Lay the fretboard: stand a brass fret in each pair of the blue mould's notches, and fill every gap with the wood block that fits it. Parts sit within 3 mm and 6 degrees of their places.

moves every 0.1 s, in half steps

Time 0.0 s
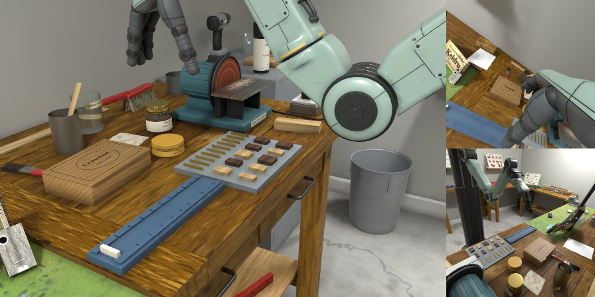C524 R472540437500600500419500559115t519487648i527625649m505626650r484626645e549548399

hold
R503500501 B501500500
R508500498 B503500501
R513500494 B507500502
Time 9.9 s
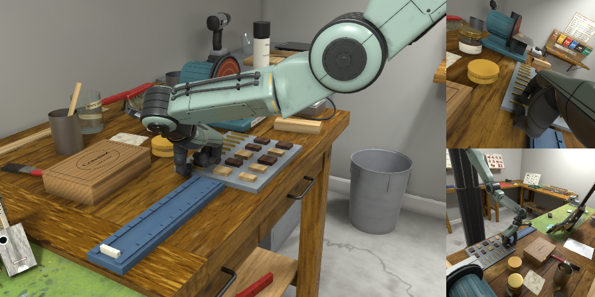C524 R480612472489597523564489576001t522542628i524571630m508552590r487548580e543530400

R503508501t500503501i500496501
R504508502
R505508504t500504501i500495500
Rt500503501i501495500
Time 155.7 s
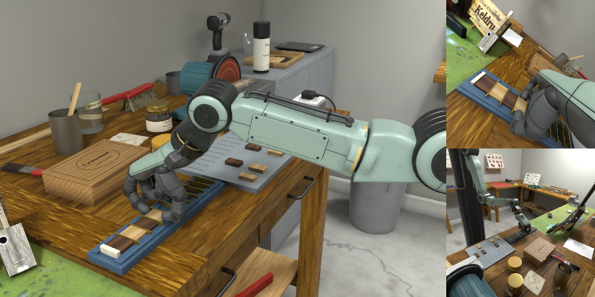C524 R466609419500600497415502553019t523530629i523582630m508554576r487551567e576561382

Rt500498500i500502500
Rt500498500
Rt500496500i499504500
hold
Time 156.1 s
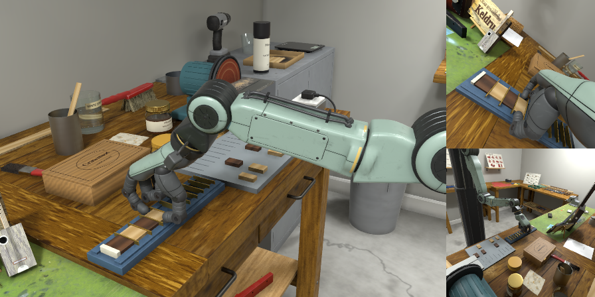C524 R466610419500600497415502553023t523528629i523585630m508554576r487550567e576561382

Rt500498500
hold
hold
R500498500
R500496500
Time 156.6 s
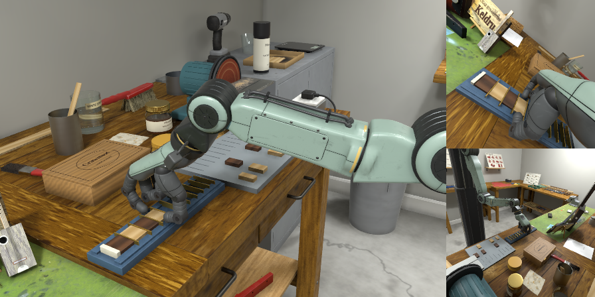C524 R466610419500600497415502553026t523526629i522587630m508554576r487550567e576561382

R500494500m500499505r500499505
R500490500m500500507r500499506
R500484500m500500507r500498507
R504478507m500500507r500499507
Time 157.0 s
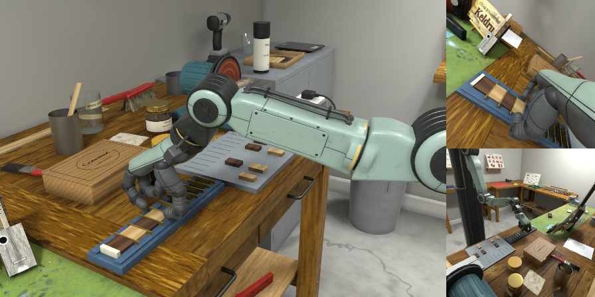C524 R466607419500600497415502553025t523526629i522587630m508553583r487549573e575561382

R512476521m500499506r500500506
R526482541
R541492564
R552498583
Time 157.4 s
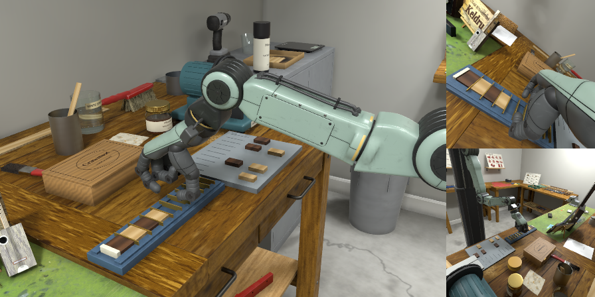C524 R472604428500600497415502553025t523526629i522587630m508552589r487549579e578561384

R558500589
R559500591503500501500
R559502591
R557500592
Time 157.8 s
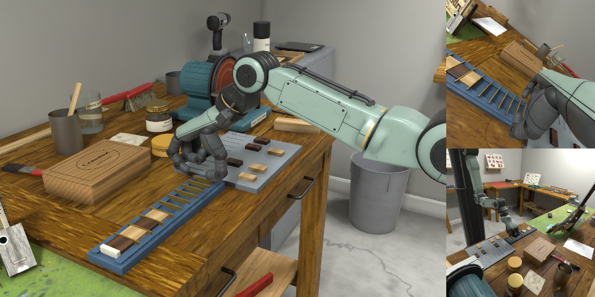C524 R486604450499600498415501552025t523526629i522587630m508552589r487549579e582562389

R557500592502500499500
R557500592
R558500589
R558500589503500498500
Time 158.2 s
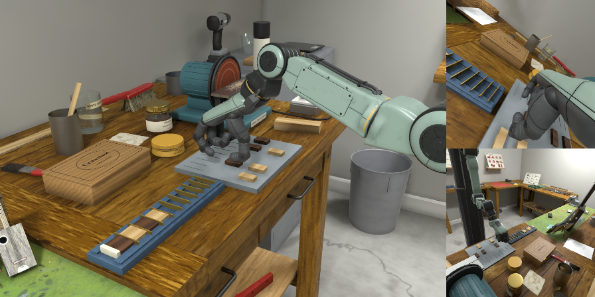C524 R499604471500600498415501552025t523526629i522587630m508552589r487549579e584561396

R558500589
R557500592
R557498592
R559498591
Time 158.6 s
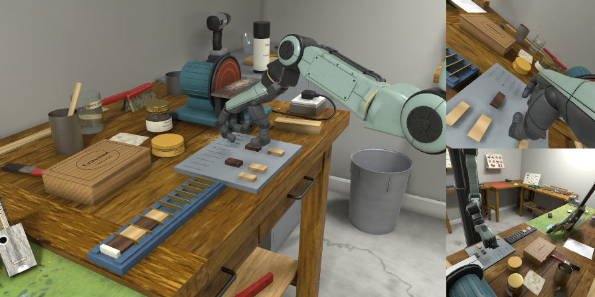C524 R512604491500600499415501552025t523526629i522587630m508552589r487549579e584558406

R559500591
R551502581
R542504566
R527508542
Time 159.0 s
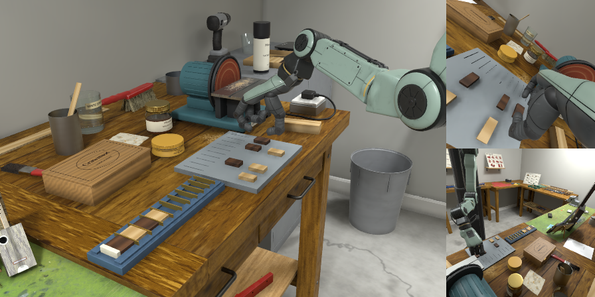C524 R523604508500600499415501552025t523526629i522587630m508552589r487549579e585553417

R512514521
R503516505
R500512500
hold
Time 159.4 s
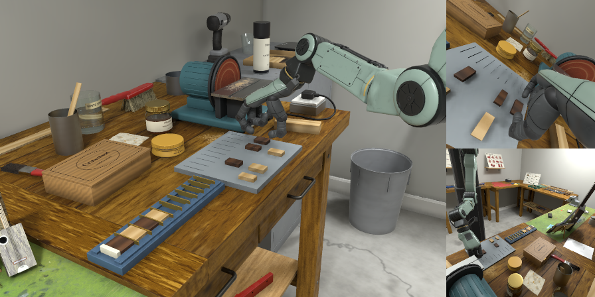C524 R524607509500600499415501552025t523526629i522587630m508552589r487549579e585553419

R500502500
hold
hold
hold
R500508500503500501500
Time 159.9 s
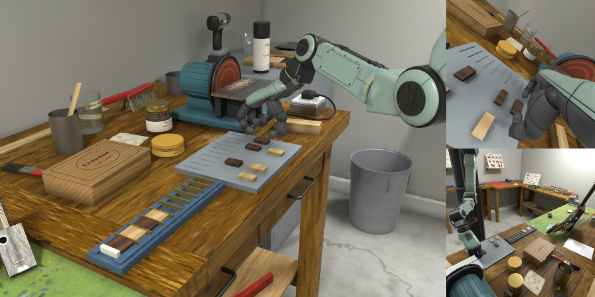C524 R524608509500600500415500552025t523526629i522587630m508552589r487549579e585553419

R502516499
R501516497
R500510500
hold
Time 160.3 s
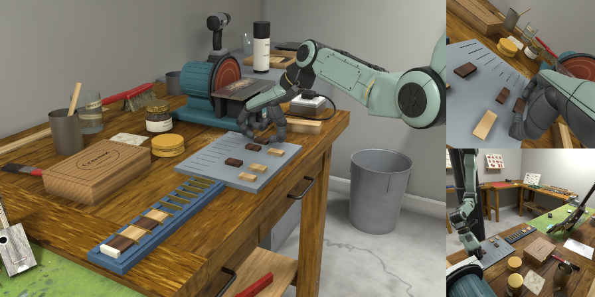C524 R524611509500600501415500552025t523526629i522587630m508552589r487549579e586553418

hold
Rt500502500i500498500
Rt500506500i501495500
Rt500509500i501492501
Rt500509499i501495500
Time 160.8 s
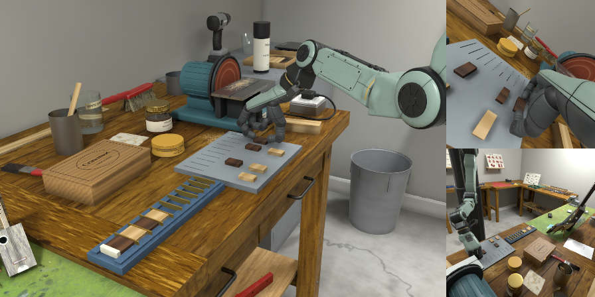C524 R524610509500600501415500552018t522531630i523582631m508552589r487549579e586553418

Rt500500499i500500499
Ri500496498m500500499r500500499
Rt501503497i501493497m500500496r500500496
Rt500506497i501492497
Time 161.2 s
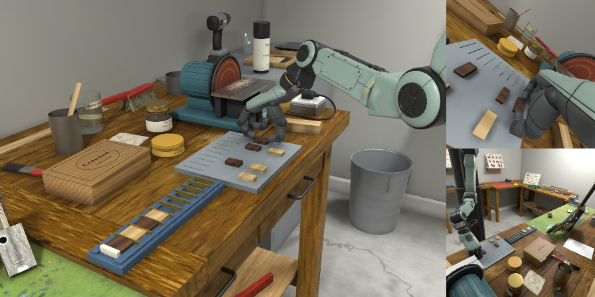C524 R524611509500600501415500552018t523530629i523581630m508552586r487549577e586553418

Rm500500496r500500496
Rt500509497i501491497m500500496r500500497
Rm500500496r500500497
Rm500500496r500501497
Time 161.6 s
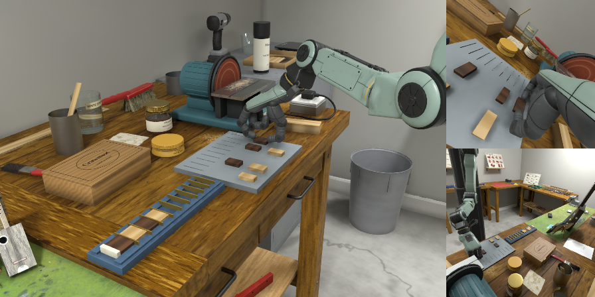C524 R524611509500600501415500552018t523530629i523581630m508552581r487549573e586553418

Rm500500496r500501497
R500490500
R499480498m500501497r500501497
R496468493
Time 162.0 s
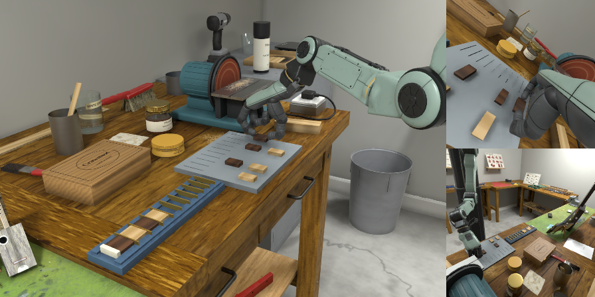C524 R524608509500600501415500552018t523530629i523581630m508553577r487550569e586553418

R490462483
R473470458498500501500m500501499r500501499
R456486431497500502500
R446496418497500502500
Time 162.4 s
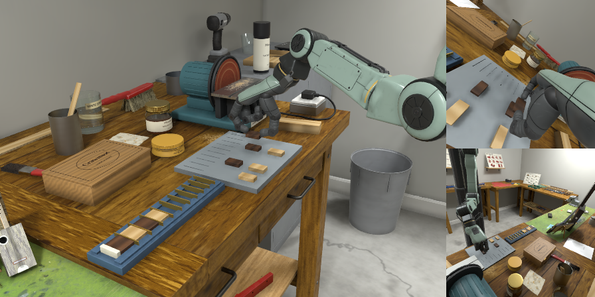C524 R516602498499600500415499552019t523530629i523582630m508554576r487551568e585556412

R444500414497500502500
R444500414497500502500
R445502416495500503500
R448502417495500503500
